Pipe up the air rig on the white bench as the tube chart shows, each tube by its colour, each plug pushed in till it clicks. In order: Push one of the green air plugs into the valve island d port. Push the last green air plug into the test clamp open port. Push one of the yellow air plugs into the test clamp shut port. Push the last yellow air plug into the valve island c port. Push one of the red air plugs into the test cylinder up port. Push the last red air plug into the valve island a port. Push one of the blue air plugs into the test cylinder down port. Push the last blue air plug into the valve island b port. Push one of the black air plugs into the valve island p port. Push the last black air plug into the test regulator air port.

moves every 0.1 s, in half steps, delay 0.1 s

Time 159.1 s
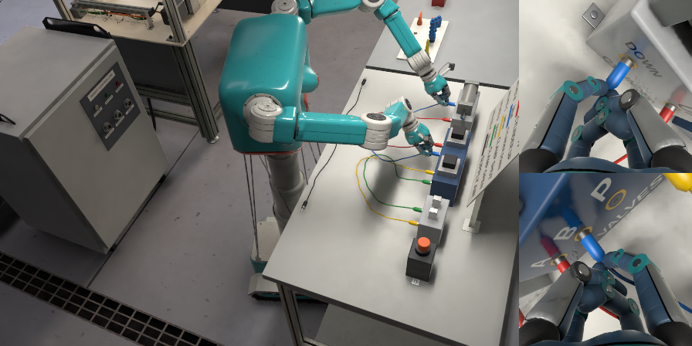C548 R594843554549584477424554535000t500516597i506500622m500484571r494500622e538763510 L622843616550584477576445465000t500483597i508500622m500516572r491500622e556748664

Rr514500493 Li508500499r492500499
Li510500501r490500501
Li510500501r491500501
Rr515500491 Li507500502r494500502
Rr516500490 Li504500501m500501507
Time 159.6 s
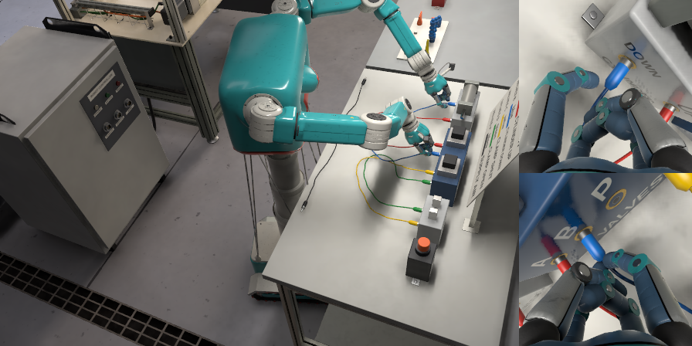C548 R594843554549584477424554535000t500516597i506500622m500484572r495500622e538763510 L622843616550584477576445465000t500483597i521500622m500516571r479500622e556748664

Rr516500489
hold
hold
Ri508500500r492500500
hold
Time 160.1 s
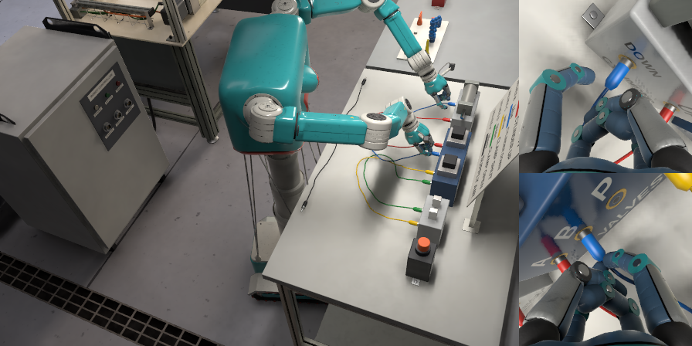C548 R594843554549584477424554535000t500516597i506500622m500484571r495500622e538763510 L622843616550584477576445465000t500484597i523500623m500516571r477500623e556748664

Ri508500500r492500500
Ri508500499r492500499
Ri510500501r490500501
Ri510500502r490500502
Ri507500502r492500502
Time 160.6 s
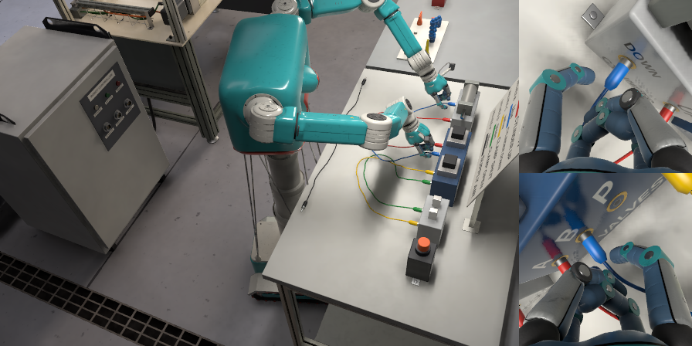C548 R594842553550584477424555535000t500516597i518500622m500484572r483500621e538763510 L622843616550584477576445465000t500483597i523500623m500516571r477500623e556748664

hold
hold
hold
R498484501 L498484501
R494470500 L495470503
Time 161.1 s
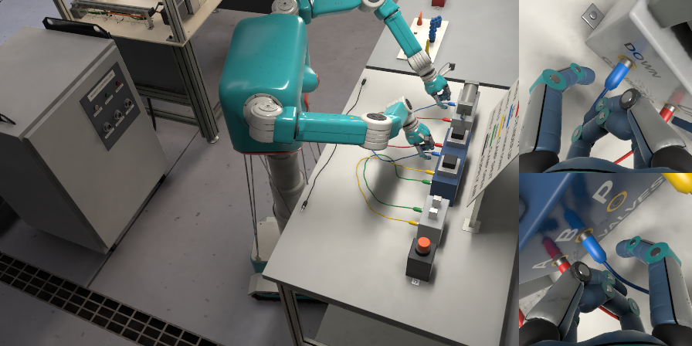C548 R594842553549584477424554535000t500516597i523500623m500484571r477500623e538762509 L622843616549584477576446465000t500484597i523500623m500516571r477500623e556748664

R475462494500510500500m500499507 L482464511500490500500
R449462489500520500500e506472487 L465464525500480500500
R427474486500528500500 L450472535500472500500
R415488484500534500500 L442484541500468500500
R410494481500538500500 L439492542500464500500
